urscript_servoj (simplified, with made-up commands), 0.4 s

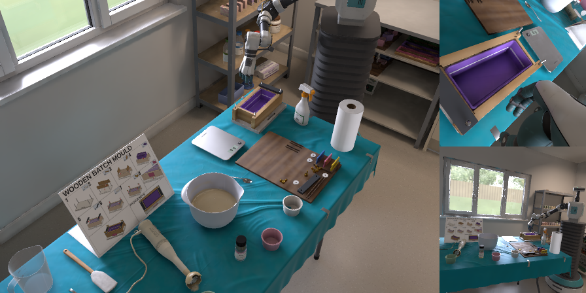R joints -7 56 101 49 -65 14, 392 -487 125, -21 0 -98, 98 -6 -21, 32, tips 15 23 124, 23 70 125, 6 70 125, -10 40 66, -22 39 60. Torso joints 407. Base. Camera 2348 -225 1434, -73 -16 -67, -21 98 0
servoj([-0.1167, 0.9800, 1.7686, 0.8485, -1.1399, 0.2512])
rq_move(170)
set_thumb([0.015, 0.023, 0.124])
set_index([0.023, 0.070, 0.125])
set_middle([0.006, 0.070, 0.125])
set_ring([-0.010, 0.040, 0.066])
set_little([-0.022, 0.039, 0.060])
set_torso([0.407])
set_base([0.000, 0.000, 0.0000])

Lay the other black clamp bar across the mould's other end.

servoj([-0.1028, 0.9670, 1.7603, 0.8422, -1.1523, 0.2409])
rq_move(169)
set_index([0.023, 0.071, 0.125])
set_little([-0.021, 0.039, 0.060])
set_base([0.036, -0.002, 0.1057])
